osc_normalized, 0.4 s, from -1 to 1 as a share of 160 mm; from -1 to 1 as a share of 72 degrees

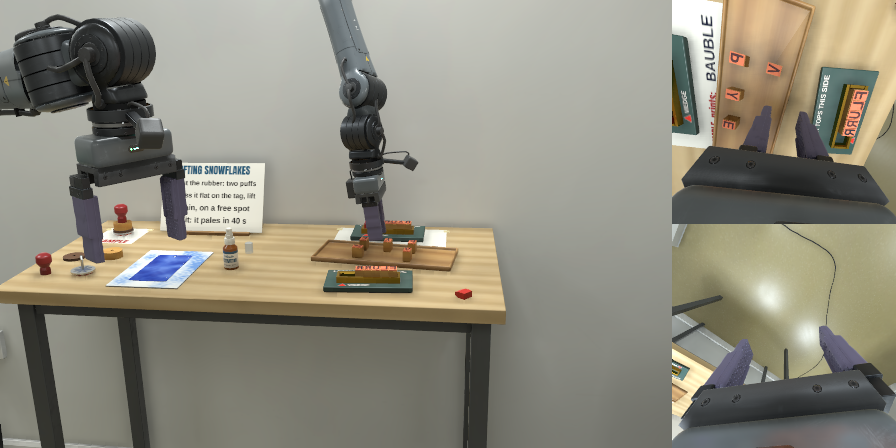R 459 -66 267, 1 1 -100, 16 -99 -1, 94. L 130 549 76, 9 10 -99, 67 -74 -1, 36. Base. Camera 1224 -326 507, -78 55 -28, 58 81 -3

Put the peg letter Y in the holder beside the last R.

[0.000, 0.000, 0.000, 0.000, 0.000, 0.000, -1.00, -0.228, 0.390, -0.074, -0.066, 0.062, -0.054, 0.24, 0.000, 0.000, 0.000]
